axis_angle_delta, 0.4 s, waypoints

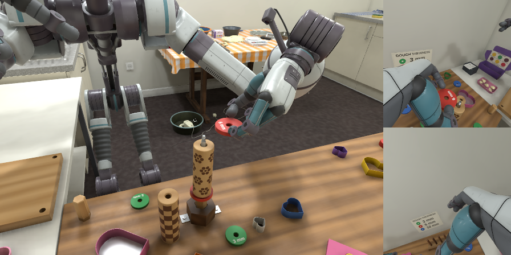R 652 -79 467, 35 69 -63, 90 -43 4, 119, tips 21 -14 152, 30 130 154, 6 130 155. L 656 212 283, -26 -62 -74, -92 39 0, 30, tips 25 -24 134, 24 -92 136, 9 -56 79. Camera 1022 5 539, -80 28 -54, 32 95 1

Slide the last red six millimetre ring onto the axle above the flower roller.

right position: 0.0 0.0 0.0
left position: -0.2 -0.4 -0.1; rotation: -0.59 -0.31 0.75 0.2; gripper: 1.4; thumb: -0.1 -1.3 -0.5; index: 0.2 1.4 -0.5; middle: 0.0 0.0 0.0
